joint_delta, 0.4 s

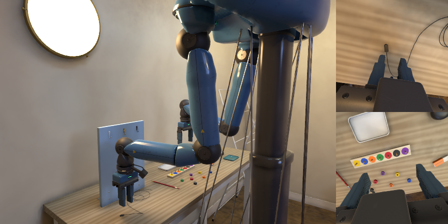R joints 3 8 106 0 -114 -3, 470 -238 981, 0 0 -100, 0 -100 0, 94. L joints 24 -14 108 0 -93 -20, 323 324 863, 0 0 -100, 7 -100 0, 29. Torso joints 801. Camera -380 829 1323, 68 -73 -12, -73 -68 0

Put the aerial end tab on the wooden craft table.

L508487615500395492537
